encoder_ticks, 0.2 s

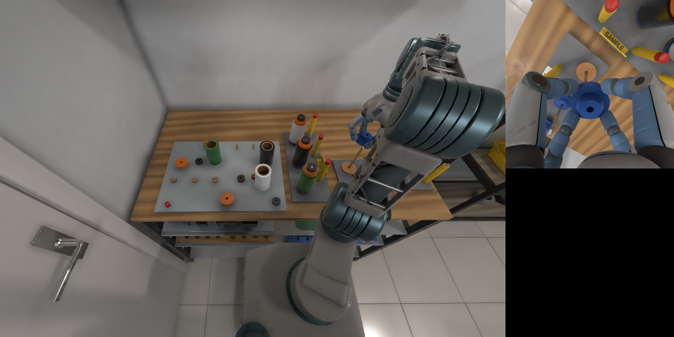R joints 24 1 -1 107 -1 74 -20, 498 -201 195, 0 1 -100, 100 -6 0, 49, tips 0 -34 157, 34 0 157, 0 35 157, -34 0 157. Torso joints 545. Base. Head 2 55. Camera 12 165 686, 57 2 -82, 3 -100 0
2323,2064,2036,3263,2031,2895,1815,49,0,-34,157,34,0,157,0,35,157,-34,0,157,545,0,0,2048,2070,2674

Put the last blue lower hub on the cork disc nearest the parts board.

2334,2059,2045,3268,2053,2878,1780,35,0,-23,153,17,0,150,0,16,150,-17,0,150,545,0,0,2048,2069,2674
